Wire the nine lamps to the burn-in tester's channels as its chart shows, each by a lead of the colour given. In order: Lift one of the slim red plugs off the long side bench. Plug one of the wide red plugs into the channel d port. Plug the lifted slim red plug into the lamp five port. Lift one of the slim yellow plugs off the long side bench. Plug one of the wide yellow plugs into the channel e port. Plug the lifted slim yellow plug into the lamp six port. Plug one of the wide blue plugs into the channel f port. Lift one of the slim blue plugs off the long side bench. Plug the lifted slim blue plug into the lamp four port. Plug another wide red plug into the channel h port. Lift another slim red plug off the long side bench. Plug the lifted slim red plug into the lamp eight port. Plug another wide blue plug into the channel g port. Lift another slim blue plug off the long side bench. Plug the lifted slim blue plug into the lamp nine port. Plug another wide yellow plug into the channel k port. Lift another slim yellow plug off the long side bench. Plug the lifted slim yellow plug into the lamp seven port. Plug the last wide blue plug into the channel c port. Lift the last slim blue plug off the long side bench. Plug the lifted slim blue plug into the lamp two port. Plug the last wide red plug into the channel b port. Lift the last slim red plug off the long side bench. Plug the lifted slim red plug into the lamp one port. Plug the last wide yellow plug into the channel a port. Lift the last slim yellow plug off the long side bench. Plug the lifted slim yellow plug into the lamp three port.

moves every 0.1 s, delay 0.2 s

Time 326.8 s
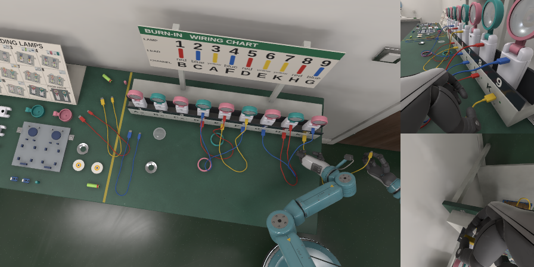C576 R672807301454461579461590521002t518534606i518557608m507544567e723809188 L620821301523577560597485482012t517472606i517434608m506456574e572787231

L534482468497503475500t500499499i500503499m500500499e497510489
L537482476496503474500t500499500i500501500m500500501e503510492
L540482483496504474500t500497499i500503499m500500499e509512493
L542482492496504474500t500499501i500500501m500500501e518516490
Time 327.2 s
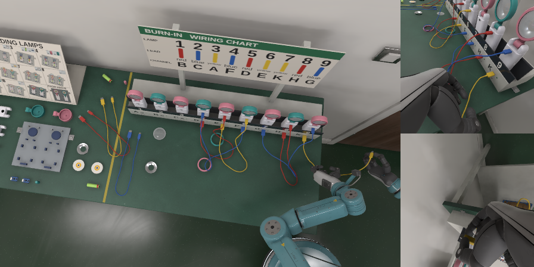C576 R672807301454461579461589522002t518534606i518557608m507544567e723809188 L635813286551567554585451480010t517471606i518436607m506456573e570791227

L543482501496504474500e528520488
L542485512497503475500e534518490
L540489520497503478500e534511495
L534496520498502484500
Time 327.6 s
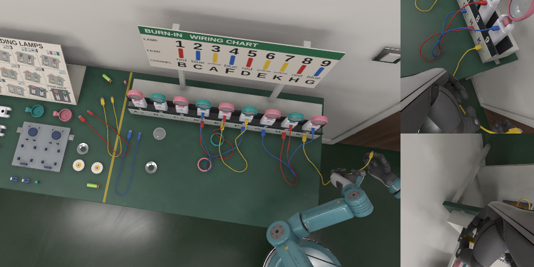C576 R672807301454461579461589522002t518534606i518557608m507544567e723809188 L654805286575545547560422479009t517470607i518436608m506457574e581799223

L527503516499501491500
L517507511500500496500
L509506506
L504504502501500500500
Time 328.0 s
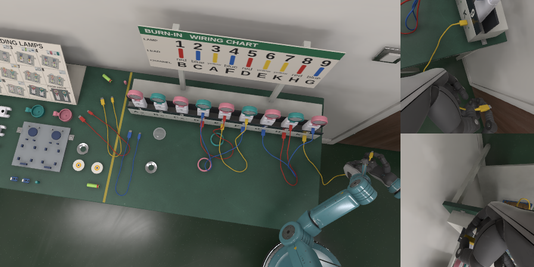C576 R672807301454461579461589522002t518534606i518557608m507544567e723808188 L665805292583534545546413481009t517470607i518436608m506457574e590799223

hold
hold
hold
L503501502500501500500
